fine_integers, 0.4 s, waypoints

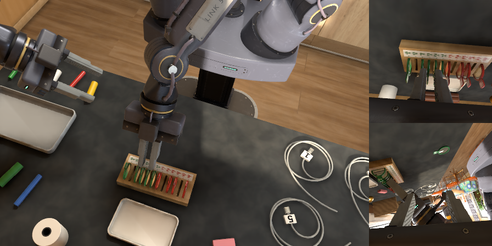R 484 -189 156, -25 78 -58, -97 -15 21, 50. L 562 -39 59, 50 2 -87, -3 100 0, 12. Camera 815 85 659, -52 -11 -84, -32 94 7
48387,-18858,15626,-17744,16966,11188,4986,56184,-3871,5881,-397,26163,165,1190

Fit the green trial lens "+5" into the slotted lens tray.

43959,-13966,13016,-13621,26007,8015,4986,54619,-2671,11675,-481,26197,4,1190
